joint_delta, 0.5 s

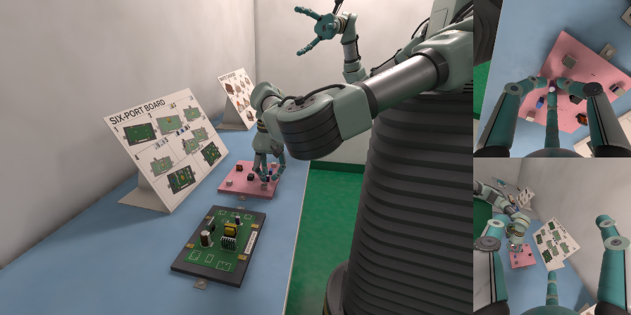R joints 39 34 7 130 120 -87 115, 446 -148 440, 43 90 -7, 90 -43 -6, 142, tips 0 -82 147, 71 41 147, -71 41 147. L joints 63 38 -76 102 -148 111 92, 476 190 36, 0 0 -100, 39 92 0, 19, tips 0 17 147, 15 -9 147, -15 -9 147. Torso joints 410. Base. Camera 242 839 420, 42 -80 -42, -90 -44 -6

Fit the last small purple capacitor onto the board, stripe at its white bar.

R499499501500500500499500t500500500 L497499500496499496499495t500496500i496502500m504502500 B500500500
